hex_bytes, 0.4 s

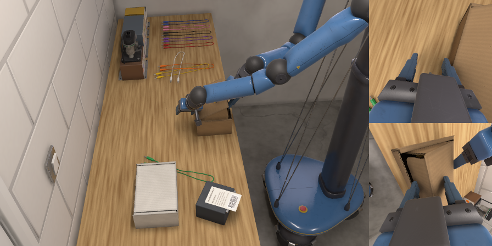R 121 1074 1332, -57 82 -3, -82 -57 -5, 60. L -51 1109 1319, -29 79 54, 96 21 20, 60. Base. Camera 2056, -3 67 74, 100 5 0

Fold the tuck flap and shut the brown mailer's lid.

8087FE7EF8A97F181A63F8008008008008008005C2800800800
